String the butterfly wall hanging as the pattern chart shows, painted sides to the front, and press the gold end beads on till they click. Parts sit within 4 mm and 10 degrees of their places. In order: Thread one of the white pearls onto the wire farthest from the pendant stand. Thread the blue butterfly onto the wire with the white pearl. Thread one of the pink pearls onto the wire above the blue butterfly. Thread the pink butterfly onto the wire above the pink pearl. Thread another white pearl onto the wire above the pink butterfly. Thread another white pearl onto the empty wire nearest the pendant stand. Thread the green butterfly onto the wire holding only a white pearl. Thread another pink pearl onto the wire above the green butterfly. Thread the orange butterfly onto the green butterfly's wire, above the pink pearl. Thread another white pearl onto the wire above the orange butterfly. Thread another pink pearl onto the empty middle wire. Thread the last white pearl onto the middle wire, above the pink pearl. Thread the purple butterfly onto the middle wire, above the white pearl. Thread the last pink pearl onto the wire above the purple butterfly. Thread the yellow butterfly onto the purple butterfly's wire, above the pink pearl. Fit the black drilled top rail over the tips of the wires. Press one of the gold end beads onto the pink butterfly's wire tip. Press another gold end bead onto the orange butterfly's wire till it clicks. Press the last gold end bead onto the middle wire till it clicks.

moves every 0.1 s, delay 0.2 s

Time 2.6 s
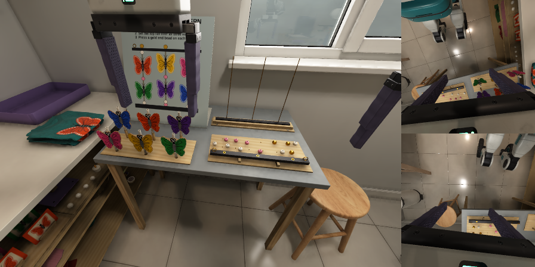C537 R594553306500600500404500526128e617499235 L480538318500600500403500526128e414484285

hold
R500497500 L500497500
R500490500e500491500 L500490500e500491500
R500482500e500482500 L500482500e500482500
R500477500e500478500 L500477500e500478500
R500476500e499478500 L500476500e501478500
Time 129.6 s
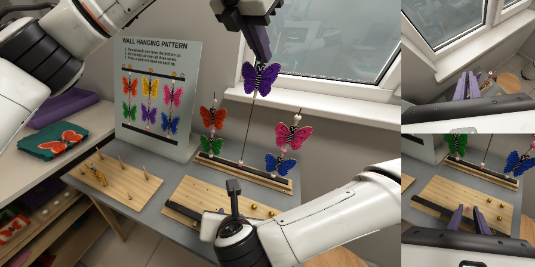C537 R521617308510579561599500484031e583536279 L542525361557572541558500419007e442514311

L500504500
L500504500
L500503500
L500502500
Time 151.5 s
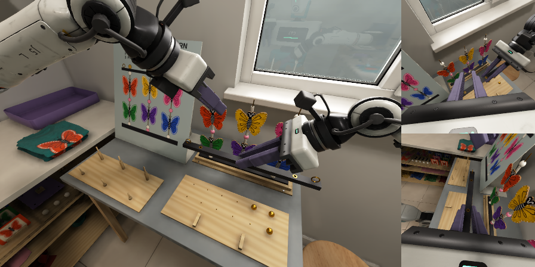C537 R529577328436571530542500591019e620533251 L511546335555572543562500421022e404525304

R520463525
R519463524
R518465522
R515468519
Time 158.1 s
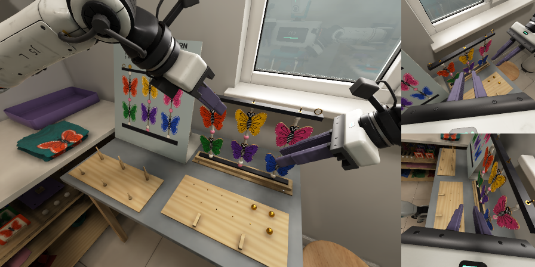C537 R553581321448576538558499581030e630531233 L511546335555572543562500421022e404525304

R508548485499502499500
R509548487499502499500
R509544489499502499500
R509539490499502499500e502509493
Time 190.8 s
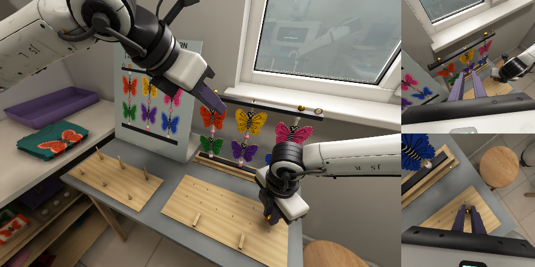C537 R553626309520598508535500407016e594519271 L511546335555572543562500421022e404525304

R500499501506492486500e477497510
R500499500506492486500e480506510
R499499500507492487500e481511510
R499499501508492487500e484512509
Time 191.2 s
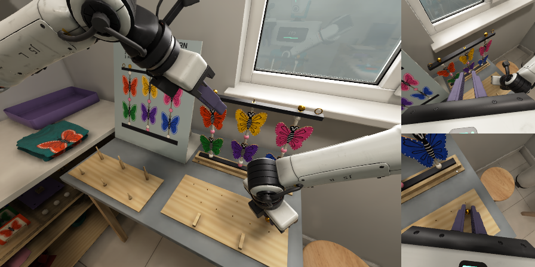C537 R554625309538590520547500412016e584518276 L511546335555572543562500421022e404525304

R499499500508492487500e484516509
R500499500508492487500e485517508
R500499501508493488500e485518507
R499499500509493488500e484520507
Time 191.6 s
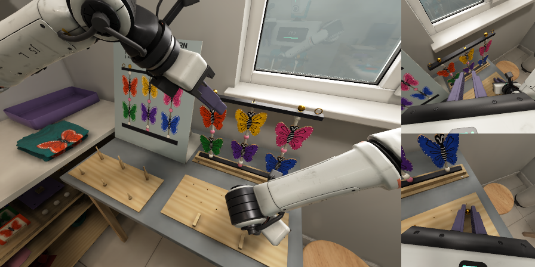C537 R553625309551578536558500418016e577525279 L511546335555572543562500421022e404525304

R499500500509493489500
R499501500509493489500
R500501500509493490500
R499501500508493491500e486517503
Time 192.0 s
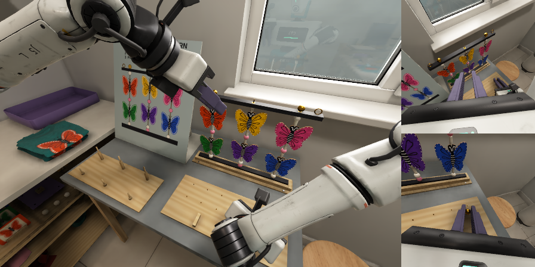C537 R553625309559562552566500425016e568532282 L511546335555572543562500421022e404525304

R499501500508494492500e490522502
R499502500508495492500
R500502500505497495500e494515500
R500502500e504512499
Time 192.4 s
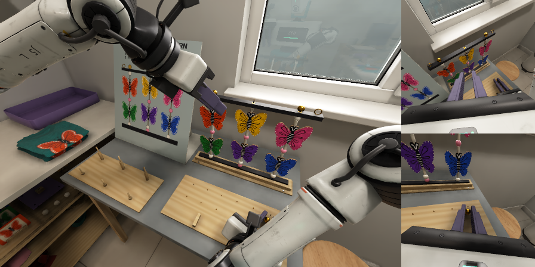C537 R552625309560547565573500432016e561540283 L511546335555572543562500421022e404525304

R501503499e508509499
R500503500500500500510e505508499
R500501500e504503500
Re502501500
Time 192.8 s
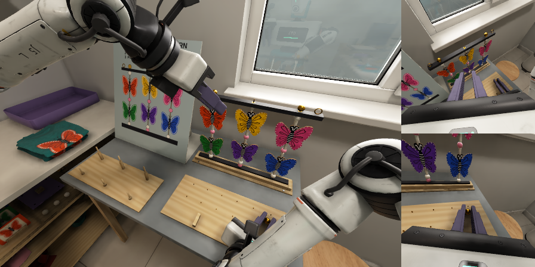C537 R552626309560545566574500432016e563545283 L511546335555572543562500421022e404525304

hold
hold
hold
hold
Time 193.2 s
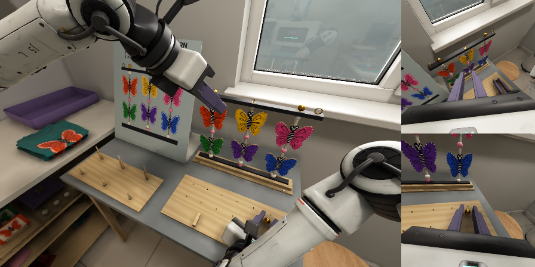C537 R553626309561545566573500432026e564545283 L511546335555572543562500421022e404525304

R500501501495500505500
R501502501490500509500
R501501501488499510500
R500500501488499511500
R500500501488500511500
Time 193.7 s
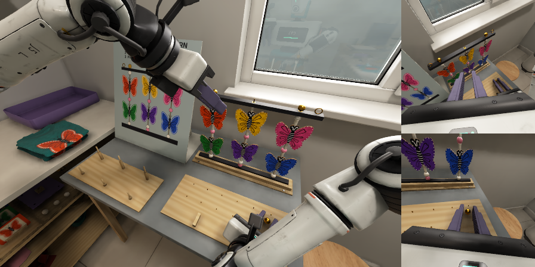C537 R553627309556556561574500432026e572539282 L511546335555572543562500421022e404525304

R501500500488500511500
R500501500488500511500
R500501500489500511500
R501501501489500510500
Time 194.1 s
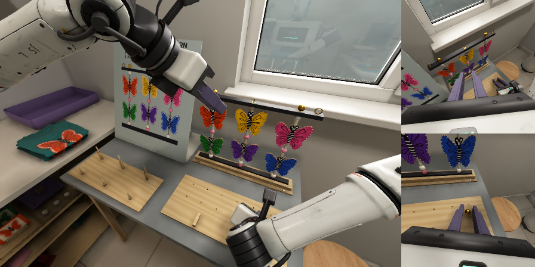C537 R553627309545575548574500433026e586532278 L511546335555572543562500421022e404525304

R500501500488500510500e523491488
R500501500488500511500
R500501500489500511500
R500502500489500511500
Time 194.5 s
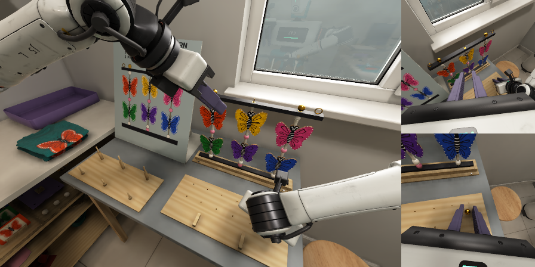C537 R553628309531589534574499433026e596529272 L511546335555572543562500421022e404525304

R500501500488500511500
R500501500488500511500
R500502500489500511500
R500502499489500510500
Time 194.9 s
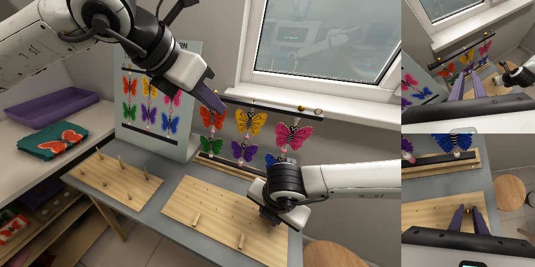C537 R553628309516597517574500433026e604531267 L511546335555572543562500421022e404525304

R499502499488500510500
R500502499488500511500
R500502500490500510500
R500502500494500506500
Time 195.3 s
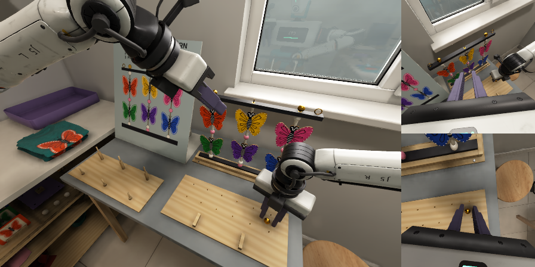C537 R553629309499600499574499433026e607535265 L511546335555572543562500421022e404525304

hold
hold
R500500500500500500474
hold
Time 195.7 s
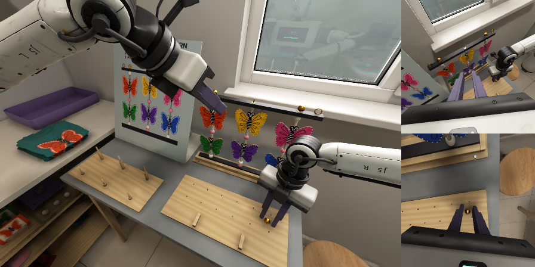C537 R553630309492599491574500433026e608537265 L511546335555572543562500421022e404525304

hold
hold
hold
hold
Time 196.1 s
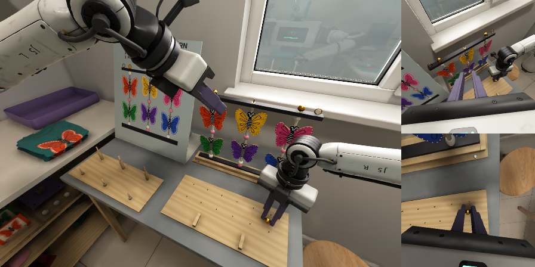C537 R553630309492599491574500433016e608537265 L511546335555572543562500421022e404525304

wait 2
R500498500
R500497500501500499500
R500496501504498497500
R500497501506496494500
R500497500508496493500e495487503
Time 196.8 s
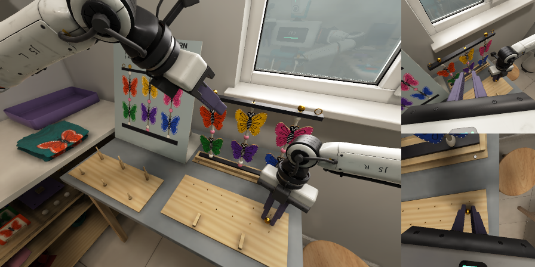C537 R553629309493599492574500433016e608536265 L511546335555572543562500421022e404525304

R500498500509496492500
R500498500510495492500
R500499500511494492500
R500499501511494492500
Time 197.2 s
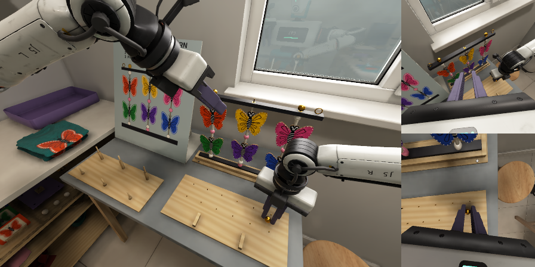C537 R553627309504600505578500438016e606530266 L511546335555572543562500421022e404525304

R500499501511495492500
R500499501511495492500
R500499500512494492500
R500499500512494493500
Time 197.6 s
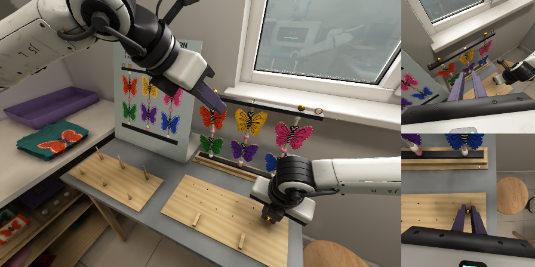C537 R553627310515596523584500445016e603528267 L511546335555572543562500421022e404525304

R500499500512495493500
R499500500511495493500
R499501500511495494500e491504507
R500501501510496495500
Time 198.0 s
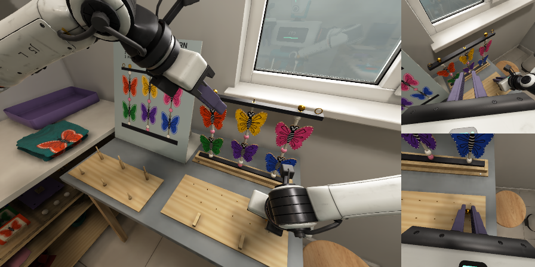C537 R553626310523588542588500453016e600529270 L511546335555572543562500421022e404525304

R500502500509497496500
R500502500505498497500
R500502500502499499500
R500502500
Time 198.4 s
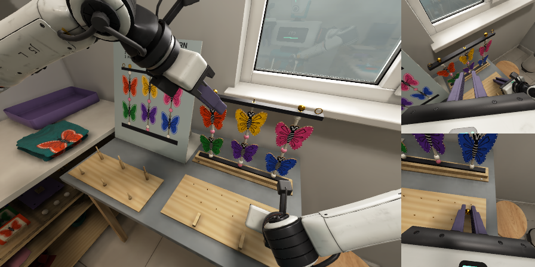C537 R552627310526579555591500458016e597531272 L511546335555572543562500421022e404525304

R500502500500500500510
hold
hold
hold
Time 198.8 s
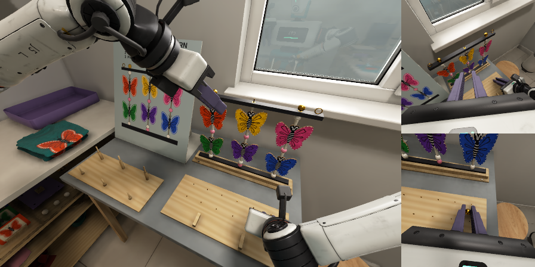C537 R552628310526579556591500458016e597532272 L511546335555572543562500421022e404525304

hold
hold
hold
hold
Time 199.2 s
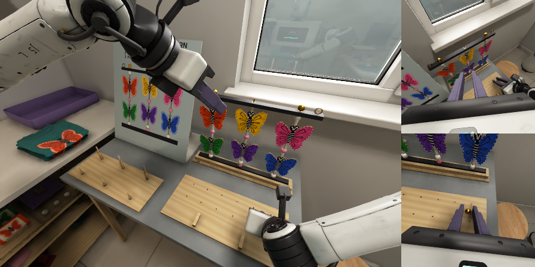C537 R552628310526579556591500458026e597532272 L511546335555572543562500421022e404525304

hold
R501500500500500500474
hold
hold
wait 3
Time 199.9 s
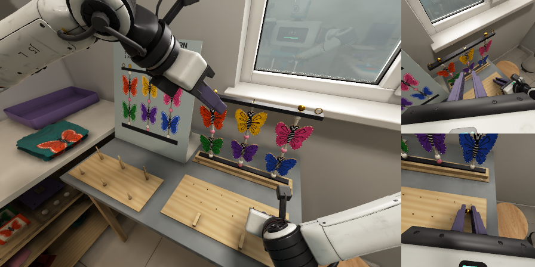C537 R553628310526579556591500458016e597532272 L511546335555572543562500421022e404525304

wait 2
R500496500
R500491501
R500484502500498500500e503484496
R499477504500496500500
R499470508500493500500
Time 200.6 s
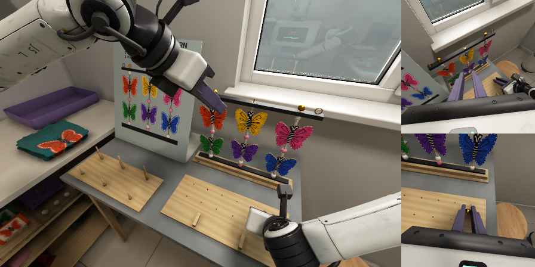C537 R552625310526579556591500459016e598528271 L511546335555572543562500421022e404525304

R497465512500489500500
R496462516500485500500e518467477
R495460518500482500500e517467473
R495458520500481500500e517471471
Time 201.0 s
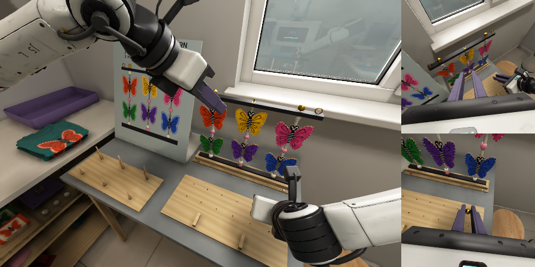C537 R552611314518579559596500472016e604516264 L511546335555572543562500421022e404525304

R494457520500481500500e515475471
R494457520500481500500e512478472
R494456521500481500500
R493455521500481500500
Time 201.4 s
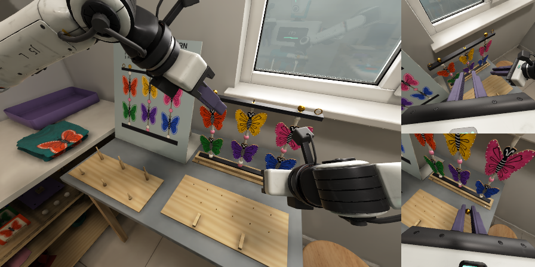C537 R549592323500579562600500500016e610504251 L511546335555572543562500421022e404525304

R492455521500481500500
R492456522500481500500
R492457522500481500500
R492459523501481500500
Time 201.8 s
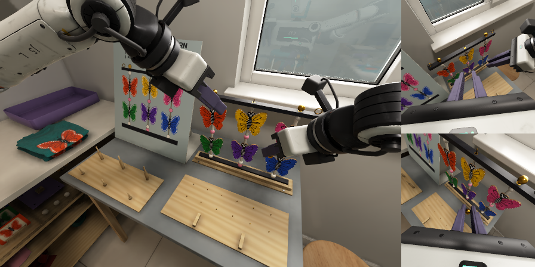C537 R546572333482579559596500529016e613500245 L511546335555572543562500421022e404525304

R492462524501481500500
R492466525500481500500
R492470526500481500500
R493479529501483499500
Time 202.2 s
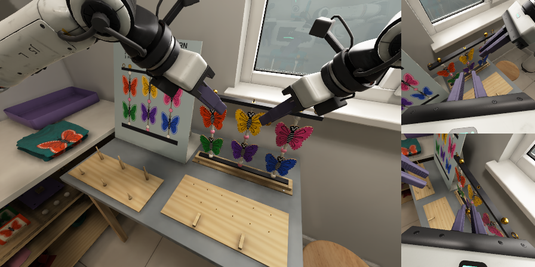C537 R542554343466579551584500555016e610504250 L511546335555572543562500421022e404525304

R494488529501485499500
R495497526501489500500
R496504522501493500500
R498505515
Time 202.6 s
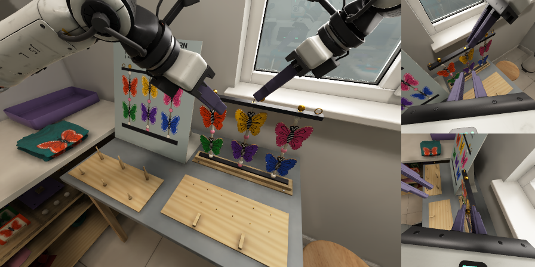C537 R539546355454579541567501574016e601509263 L511546335555572543562500422022e404525304

R499504509501500500500
R500502504
hold
hold
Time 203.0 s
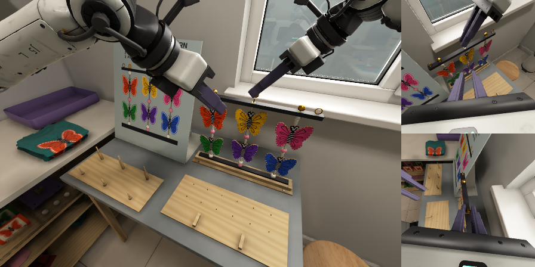C537 R538548361452579540564500577016e597511266 L511546335555572543562500421022e404525304

hold
R500501500
R500502500
R500503500
R500504500
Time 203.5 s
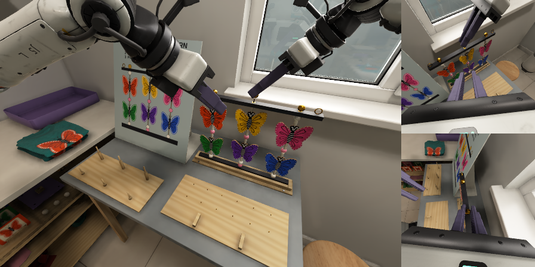C537 R538548361452578540564500577016e598511266 L511546335555572543562500421022e404525304

R500504500
R500505500
R500504500
R500503500
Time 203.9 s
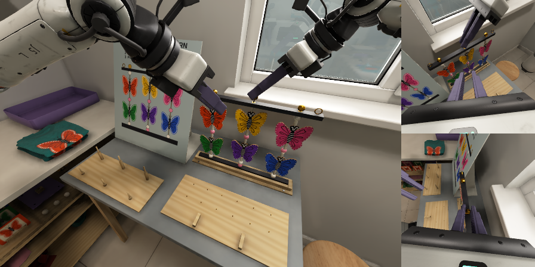C537 R538550361452578540564500577016e598512266 L511546335555572543562500421022e404525304

hold
hold
hold
R500501500
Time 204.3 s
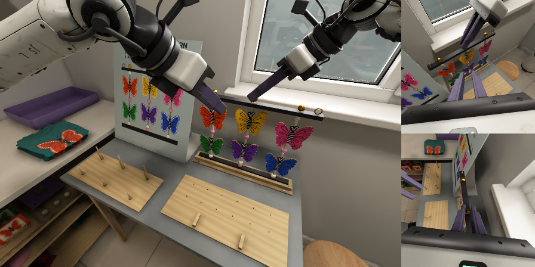C537 R538551361452578540564500577016e598512266 L511546335555572543562500421022e404525304

R500503500
R500505500
R500506500
R500508500
R500511500
